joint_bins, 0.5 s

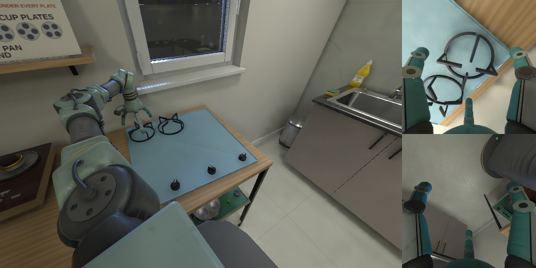R joints 122 65 -88 121 -115 140 97, 346 -319 303, 0 0 -100, 0 100 0, 142, tips 0 -82 147, 71 41 147, -71 41 147. L joints 102 95 -104 54 -124 107 67, 231 788 83, 0 0 -100, -78 63 0, 142, tips 0 86 145, 74 -43 145, -75 -43 144. Torso joints 374. Base. Head 50 40. Camera 78 67 558, 49 59 -65, 77 -64 0

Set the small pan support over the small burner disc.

128 128 128 128 128 128 128 255 128 128 128 128 128 128 128 128 128 112 121 95 119 183 79 143 255 128 125 129 127 129 129 129 128 129 128 128 128 128 128 128
